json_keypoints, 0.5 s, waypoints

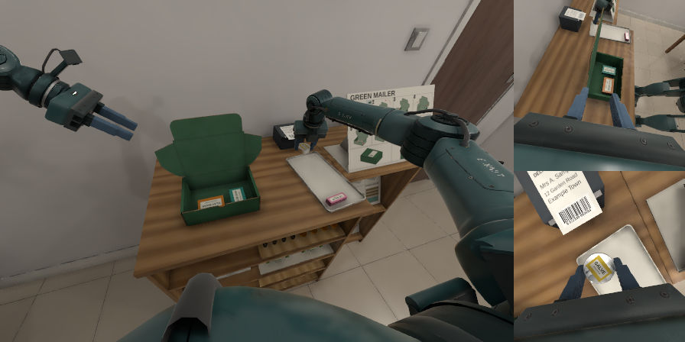R 644 -361 85, 26 -7 -96, -25 -97 0, 51. L 571 178 279, 1 -72 -70, -100 -1 0, 39. Base. Head -15 42. Camera 110 -22 499, 72 -19 -67, -26 -97 0
{"right": {"points": [613.2, -352.6, 200.8, 653.2, -325.9, 85.2, 635.4, -395.1, 85.2]}, "left": {"points": [570.3, 264.3, 362.9, 541.4, 178.0, 279.2, 600.7, 178.6, 279.2]}, "base": [0.0, 0.0, 0.000], "head": [-0.261, 0.734]}

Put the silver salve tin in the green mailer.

{"right": {"points": [485.8, -224.2, 224.8, 519.8, -193.3, 109.2, 514.4, -258.6, 108.8]}, "left": {"points": [570.1, 264.5, 362.6, 541.3, 178.2, 278.9, 600.6, 178.8, 278.9]}, "base": [-0.3, 0.0, 0.000]}
